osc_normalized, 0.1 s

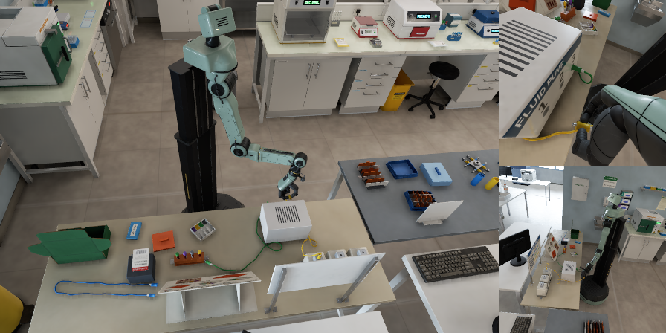R 527 76 48, 44 4 -90, -72 -58 -38, 2, tips 23 40 128, 26 68 130, 8 54 76, -13 52 67. Base. Camera 893 -1016 1571, -34 56 -75, 82 58 6

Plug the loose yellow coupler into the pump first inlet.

[0.000, 0.000, 0.000, 0.000, 0.000, 0.000, 1.00, 0.001, -0.007, 0.006, -0.001, 0.007, 0.007, 0.000, 0.000, 0.000, 0.000, 0.000, 0.000, 0.000, 0.000, 0.000]
